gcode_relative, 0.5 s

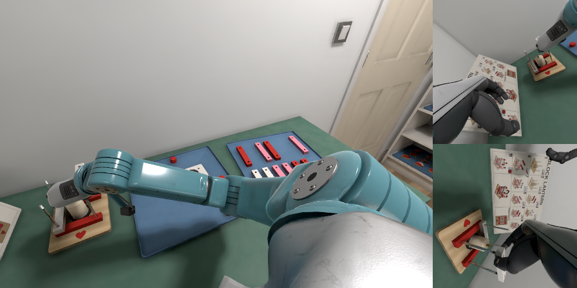R 594 -193 147, 63 -40 -66, 53 85 -1, 9, tips 15 29 124, 15 62 125, 7 45 63. L 483 69 225, 0 0 -100, -99 16 0, 50, tips 15 -14 124, 21 -79 125, 4 -79 125. Base. Head -59 37. Camera 120 -74 559, 41 -68 -60, -86 -52 0

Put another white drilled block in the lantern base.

T1 G91 G1 X-0.1 Y0.4 Z-5.8 A0.0 B0.0 C0.0 S0.0
T2 G91 G1 X0.0 Y0.0 Z0.0 A0.0 B0.0 C0.0 S50.0
